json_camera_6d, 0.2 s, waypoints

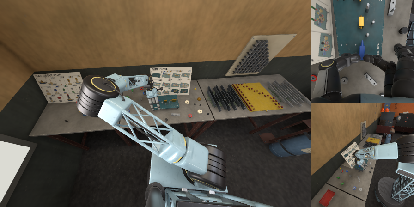R 4 -32 1012, 27 53 80, 3 83 -56, 6, tips 0 -17 158, 30 97 175, 0 13 160, -30 98 175. Base. Camera 1771, 0 -56 -83
{"arm": {"position": [0.004, -0.032, 1.012], "rotation": [0.962, -0.178, -0.206, 0.032, 0.826, -0.563], "gripper": 0.006, "thumb": [0.000, -0.017, 0.158], "index": [0.030, 0.097, 0.175], "middle": [0.000, 0.013, 0.160], "ring": [-0.030, 0.098, 0.175]}, "base": [0.000, 0.000, 0.000]}

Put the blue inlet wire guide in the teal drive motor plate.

{"arm": {"position": [0.004, -0.031, 1.013], "rotation": [0.962, -0.185, -0.202, 0.041, 0.826, -0.562], "gripper": 0.000, "thumb": [0.000, -0.012, 0.155], "index": [0.030, 0.098, 0.175], "middle": [0.000, 0.006, 0.157], "ring": [-0.030, 0.097, 0.175]}, "base": [0.000, 0.000, 0.000]}
